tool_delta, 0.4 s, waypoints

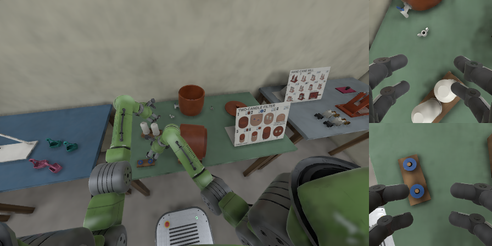R -196 677 351, -54 83 10, 15 -2 99, 41, tips 18 -29 130, 18 28 130, -18 28 130, -18 -28 130. L -192 567 554, 31 79 54, 52 33 -79, 53, tips 18 34 147, 18 -35 147, -18 -34 147, -18 35 147. Base. Head -10 50. Camera 803, 0 77 64, 100 0 0

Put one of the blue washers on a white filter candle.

R498469577507497492501t500499501i500500500m500500500r500500500 L482494504515491446501t500500500i500500500m500500500r500500500 B500500500
